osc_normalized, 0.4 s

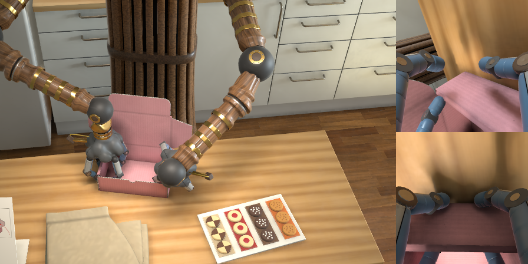R 582 -78 870, 1 2 -100, -69 73 1, 58, tips 0 -39 179, 39 0 179, 0 39 179, -39 0 179. L 571 160 915, -71 2 -70, 57 59 -56, 80, tips 0 47 179, 48 0 179, 1 -52 179, -44 -2 177. Base. Camera 1836 226 2365, -70 0 -71, -5 100 5

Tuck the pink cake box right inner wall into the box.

[0.000, 0.000, 0.000, 0.000, 0.000, 0.000, 0.36, 0.000, 0.000, 0.000, 0.000, 0.000, 0.000, 0.000, 0.000, 0.000, 0.000, 0.000, 0.000, -0.003, 0.002, -0.020, -0.003, -0.014, -0.001, 0.32, 0.000, 0.000, 0.000, 0.000, 0.000, 0.000, -0.005, 0.016, 0.002, -0.011, 0.005, 0.008, 0.000, 0.000, 0.000]
